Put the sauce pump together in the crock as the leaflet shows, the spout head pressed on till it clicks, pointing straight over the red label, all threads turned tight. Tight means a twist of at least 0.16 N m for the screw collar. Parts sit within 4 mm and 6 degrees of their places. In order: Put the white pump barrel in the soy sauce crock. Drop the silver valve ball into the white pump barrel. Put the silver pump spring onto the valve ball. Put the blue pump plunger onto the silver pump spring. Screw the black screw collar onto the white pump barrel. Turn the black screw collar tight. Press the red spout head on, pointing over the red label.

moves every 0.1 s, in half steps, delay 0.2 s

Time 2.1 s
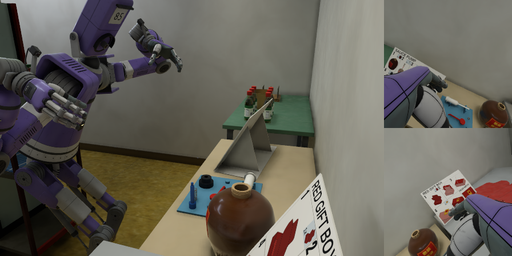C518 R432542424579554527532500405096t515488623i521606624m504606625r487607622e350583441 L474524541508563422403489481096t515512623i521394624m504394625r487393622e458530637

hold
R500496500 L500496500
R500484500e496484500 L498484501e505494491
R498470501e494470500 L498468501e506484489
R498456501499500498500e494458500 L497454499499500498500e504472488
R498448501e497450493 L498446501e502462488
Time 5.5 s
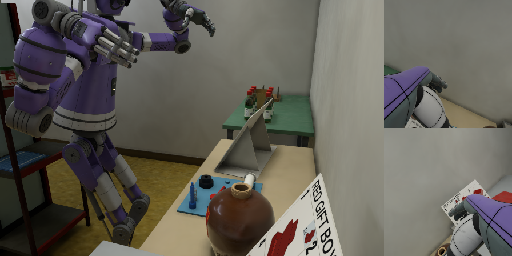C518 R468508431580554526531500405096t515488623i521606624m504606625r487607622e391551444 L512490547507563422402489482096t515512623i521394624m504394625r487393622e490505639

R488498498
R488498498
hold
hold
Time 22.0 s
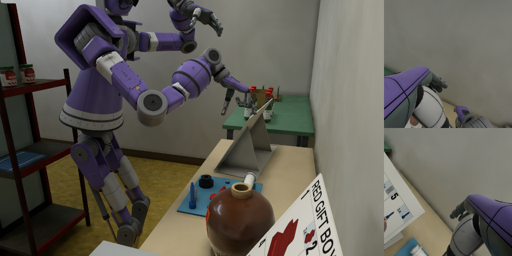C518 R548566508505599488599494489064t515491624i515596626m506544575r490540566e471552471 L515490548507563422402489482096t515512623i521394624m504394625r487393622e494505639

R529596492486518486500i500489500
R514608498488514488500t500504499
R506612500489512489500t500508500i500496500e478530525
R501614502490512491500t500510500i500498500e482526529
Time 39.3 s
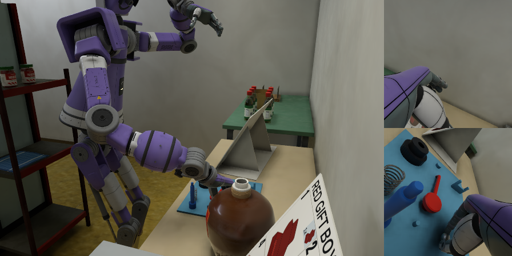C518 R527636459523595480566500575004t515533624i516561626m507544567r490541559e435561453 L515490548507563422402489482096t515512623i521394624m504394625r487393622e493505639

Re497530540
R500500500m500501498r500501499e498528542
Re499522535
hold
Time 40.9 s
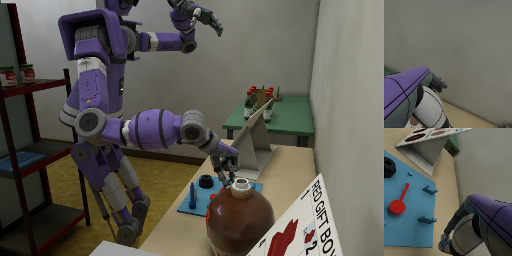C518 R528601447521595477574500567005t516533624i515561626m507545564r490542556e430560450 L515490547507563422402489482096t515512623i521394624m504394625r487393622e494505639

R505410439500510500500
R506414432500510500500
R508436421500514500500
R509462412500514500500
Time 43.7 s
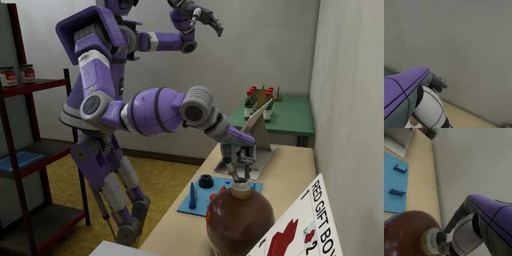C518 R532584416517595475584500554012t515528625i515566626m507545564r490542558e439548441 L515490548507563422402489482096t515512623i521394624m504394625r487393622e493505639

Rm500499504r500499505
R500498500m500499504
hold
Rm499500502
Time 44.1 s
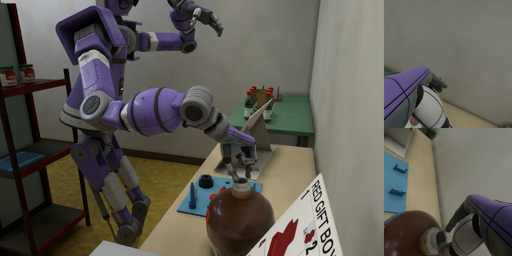C518 R532584416517595475584500554012t515528625i515567626m507542571r490540565e439548441 L515490548507563422402489482096t515512623i521394624m504394625r487393622e493505639

R498488505500502500500t500495500i501504500
R494472516t500492500i501507500m500501502
R480476541500502500500i500506500
R465500571500504500500m500501501e451532512
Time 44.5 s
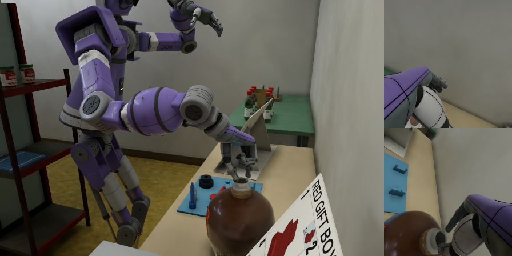C518 R532582417517595474584500554015t515526625i515569626m506542573r490540566e438548441 L515490548507563422402489482096t515512623i521394624m504394625r487393622e493505639

R454524593501506502500
R451536601503506501500
R450540599503506501500
R452546598503506501500
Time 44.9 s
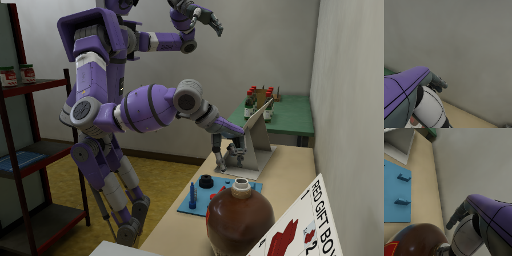C518 R524583432516595474586500551024t515520625i515573626m506543574r490540566e426555444 L515490548507563422402489482096t515512623i521394624m504394625r487393622e493505639

R454550597501504502500
R453552595501504502500e450542551
R454554593503504501500
R455556590503504501500
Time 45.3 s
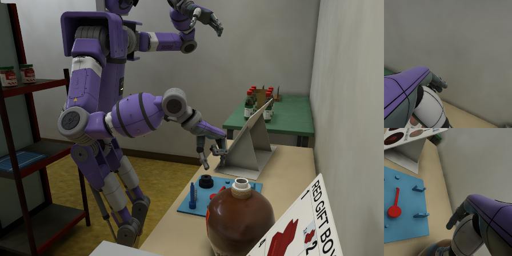C518 R514592452514596474588500548024t515520625i515573626m506543574r490540566e415563453 L515490548507563422402489482096t515512623i521394624m504394625r487393622e493505639

R457562589501504502500
R458570587501504502500
R465568571501504502500
R476562547502504499500
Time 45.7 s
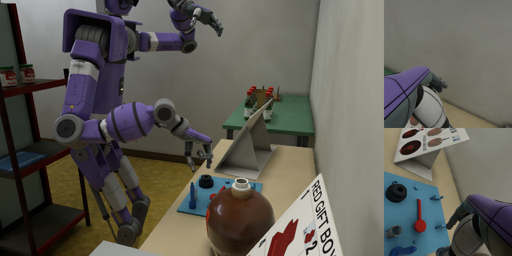C518 R505604470513596475589500545024t515520625i515573626m506543574r490540566e405570465 L515490548507563422402489482096t515512623i521394624m504394625r487393622e494505639

R489546524500504500500
R495524509
hold
R500500500
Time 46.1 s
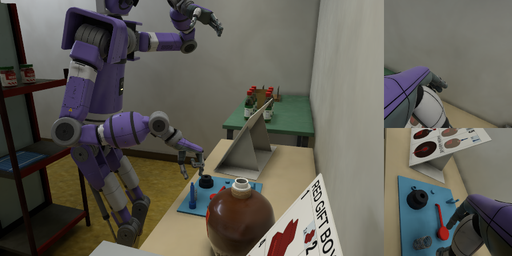C518 R501615479512596475591500542024t515520625i515573626m506543574r490540566e401572472 L515490548507563422402489482096t515512623i521394624m504394625r487393622e494505639

hold
R500510500
R502530499
R502546499e500506515
R501554497
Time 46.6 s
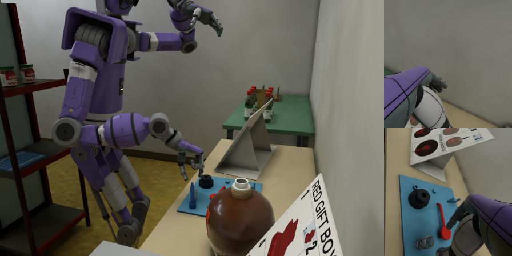C518 R501617479512596475591500542024t515520625i515573626m506543574r490540566e401573473 L515490548507563422402489482096t515512623i521394624m504394625r487393622e494505639

R499550498t500504499i500496499
R500540500t500509499i501491499m500500498r500500499
R500524500t500503500i500496500m500501500r500500501
Rt500506499i500494499m500500499r500500499
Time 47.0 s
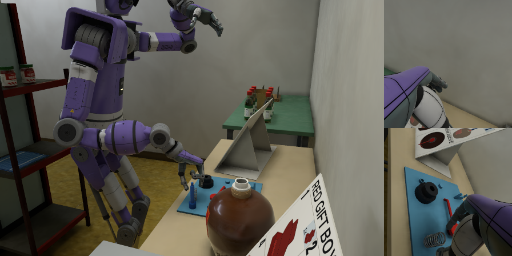C518 R501627479511596475591500542021t515522624i515572625m506543574r490540566e401574475 L515490548507563422402489482096t515512623i521394624m504394625r487393622e494505639

R500502500t500497500i500503500m500500501r500500501
Ri500503500
Rt500502501i500498501m500500501
Rt500510501i500491501
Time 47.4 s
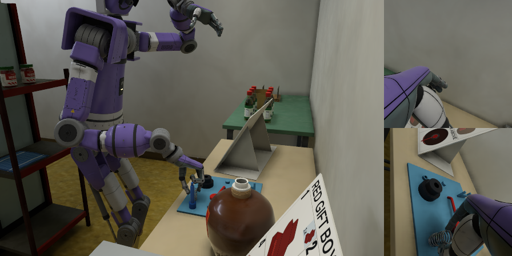C518 R501629479512596475591500542015t515526624i516568625m506544573r490540566e401574475 L515490548507563422402489482096t515512623i521394624m504394625r487393622e494505639

Rt500503500i500497499
Rt500501500i500498499
Rt500505498i500493498r500500499
Rt501511497i501488497m500500497r500500497
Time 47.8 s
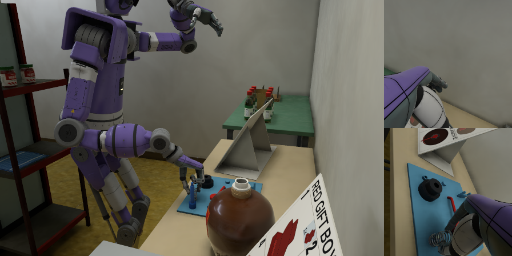C518 R501629479512596475591500542011t515528625i516565626m506544574r490540566e401574475 L515490548507563422402489482096t515512623i521394624m504394625r487393622e494505639

Rt501516496i502484496
Rm500500497r500500497
Rm500500497r500500497
Rm500500497r500500497
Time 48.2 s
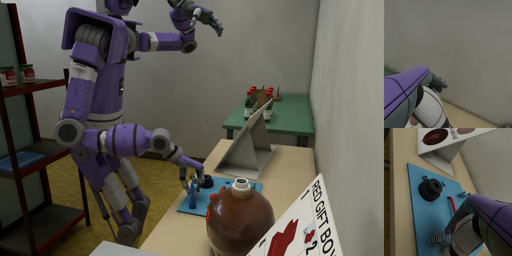C518 R501629479512596475591500542009t515529624i515563625m506544572r490540564e401574475 L515490548507563422402489482096t515512623i521394624m504394625r487393622e494505639

Rm500500497r500500497
hold
Rm500500497r500501497
R500486500
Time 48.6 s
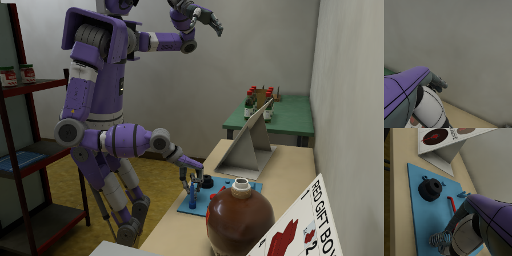C518 R501629479512596475591500542009t515529624i515563626m506544568r490540560e401574475 L515490548507563422402489482096t515512623i521394624m504394625r487393622e494505639

R500462500
R500432500500498500500m500500497r500501498
R500410500500494500500
R506402489500492500500
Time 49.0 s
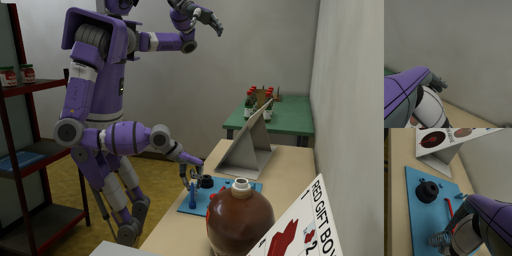C518 R501622479512596475591500543009t515529624i515563626m507544565r490541557e401573474 L515490548507563422402489482096t515512623i521394624m504394625r487393622e494505639

R515402470502490499500m500501499r499501499e528482447
R526410448501488502500e539476438
R532426432501488502500
R539432423500490500500
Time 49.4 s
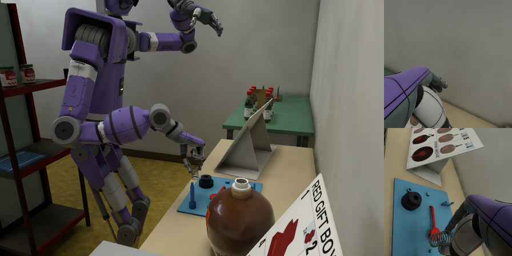C518 R504602473514596476587500549010t515529624i515563626m507545563r490543556e405569463 L515490548507563422402489482096t515512623i521394624m504394625r487393622e494505639

R540438418500492500500
R541436418500492500500
R539440417500492500500
R540444418500492500500
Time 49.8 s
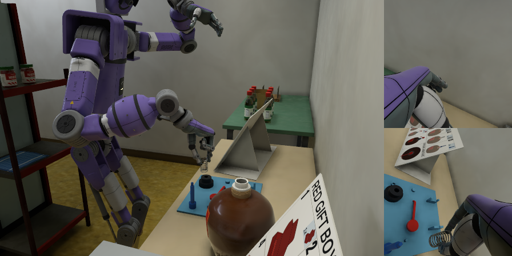C518 R512589457515596477584500555010t515529624i515563626m507545563r489543555e415561450 L515490548507563422402489482096t515512623i521394624m504394625r487393622e493505639

R540444414500490500500
R544448412500490500500e555458466
R543456411500488500500e558460473
R544468408500488500500
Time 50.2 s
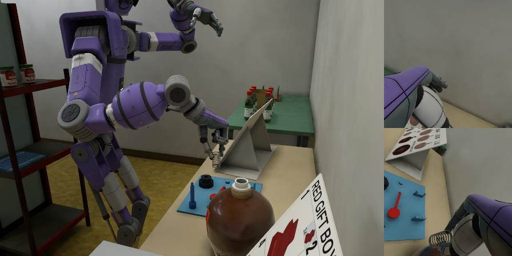C518 R520578440516596478580500560010t515529624i515563626m507545563r489543555e425552441 L515490548507563422402489482096t515512623i521394624m504394625r487393622e493505639

R545478405499488498500
R541488416499492498500
R532496430500494500500
R520500455498496501500
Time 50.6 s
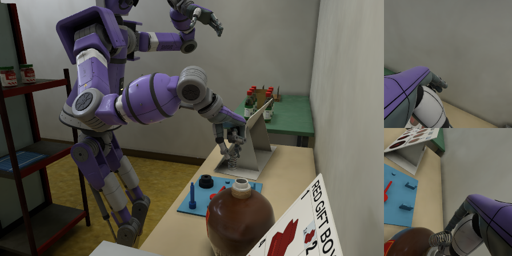C518 R529573421519596480575500567010t515529624i515563626m507545563r489543555e439543438 L515490548507563422402489482096t515512623i521394624m504394625r487393622e494505639

hold
R503500497
R500502500
hold
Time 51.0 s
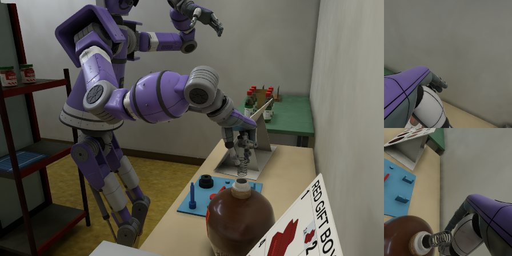C518 R532573416519596480573500568010t515529624i515563626m507545563r489543555e444540438 L515490548507563422402489482096t515512623i521394624m504394625r487393622e494505639

hold
hold
R499514503503500501500
R500526504
R499534503503500501500
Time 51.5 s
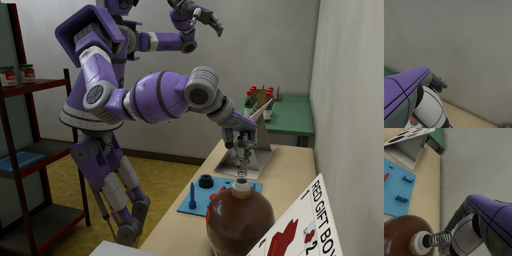C518 R532573415519596479573500568010t515529624i515563626m507545563r489543555e444541438 L515490548507563422402489482096t515512623i521394624m504394625r487393622e494505639

R500534500
R500534500
R500532500
R500522500
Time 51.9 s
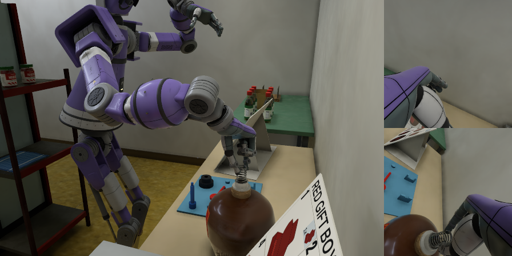C518 R532580416518597481573500568010t515529624i515563626m507545563r489543555e444543439 L515490548507563422402489482096t515512623i521394624m504394625r487393622e494505639

hold
hold
hold
Rt501508498i501493498
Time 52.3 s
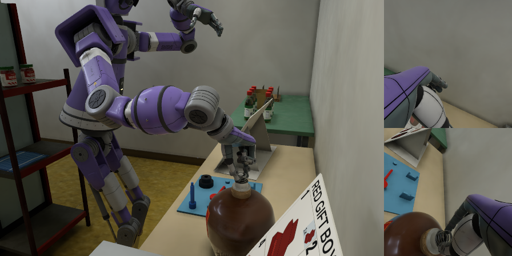C518 R532583416518597481573500568010t515529624i515563626m507545563r489543555e444544440 L515490548507563422402489482096t515512623i521394624m504394625r487393622e494505639

Rt500499500i500499500
Ri500501500
Rt500498500i500501500
Rt500498500i500502500
Rt500498500i500503500
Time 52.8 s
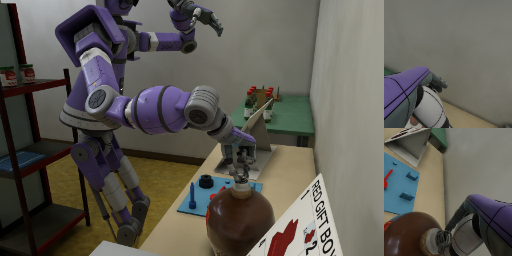C518 R532583416518597481573500568013t515527625i515565626m507545563r489543555e444544440 L515490548507563422402489482096t515512623i521394624m504394625r487393622e494505639

Rt500496500i500505500m500498503r500499504
Rm500498505r500499505
Rm500498508r500500506
Rm500500506r501499506
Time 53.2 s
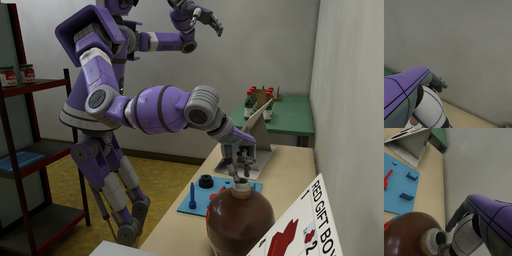C518 R532583416518597481573500568017t515524625i515569626m507544564r489542557e444544440 L515490548507563422402489482096t515512623i521394624m504394625r487393622e494505639

Rm500501506
Rr501498504
Rr500499502
hold
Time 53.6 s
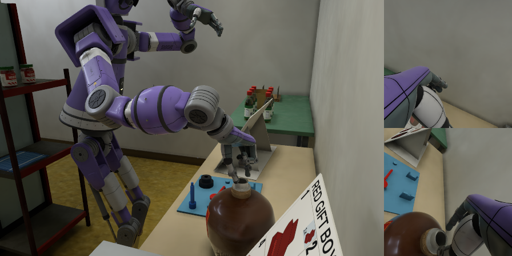C518 R532583416518597481573500568019t515523624i515570626m507543572r490541564e444544440 L515490548507563422402489482096t515512623i521394624m504394625r487393622e494505639

hold
R497482508500504500500t500503499i500496499
R489468520500508500500t501508498i501491498m500500499r500500499
R470478547500514500500t500503499i500497499m499500500r500500501
R450504577500516500500t501505499i501495499m500500499r500500499
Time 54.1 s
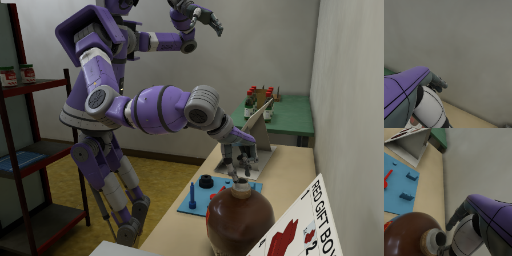C518 R532581417518597481575500567017t515524624i515569625m507544574r490540566e442544439 L515490548507563422402489482096t515512623i521394624m504394625r487393622e494505639

R442522594500518500500t501508499i501492498m500500497r500500497
R442528596500522500500t501509499i501491498r500500497e418548526
R442534596500522500500t500495501i499506501m500500502r500500502e424550536
R442538596500520500500m500500502r500500503e429548543
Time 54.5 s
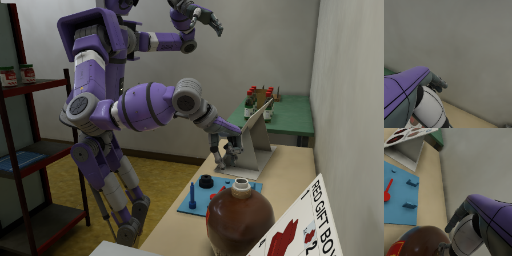C518 R522582432515596478582500557005t516532623i516560623m507544571r490540564e424552441 L515490548507562422402489483096t515512623i521394624m504394625r487393622e493505639

R445540592500518500500t499491502e437542546
R445544590500516500500m500500501e440542553
R447552585500518500500e444542563
R450558582500520500500e446542573
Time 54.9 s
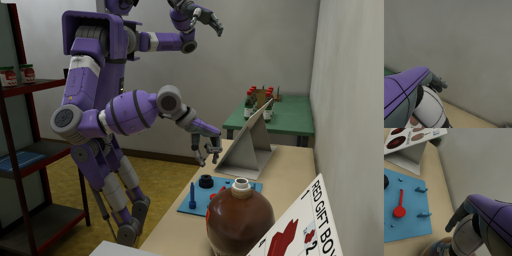C518 R510590451512596475590500544015t515526624i515568625m507544573r490540566e411561451 L515490548507563422402489482096t515512623i521394624m504394625r487393622e494505639

R465556560500520500500e459536567
R479552537500516500500e474528557
R491534515501510502500
hold
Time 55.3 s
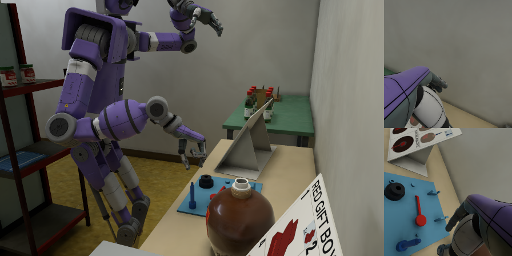C518 R501601466509596474595500532016t515525625i515568625m507543574r490540566e402569464 L515490548507563422402489482096t515512623i521394624m504394625r487393622e494505639

R500502500
hold
R500504500
R500522500
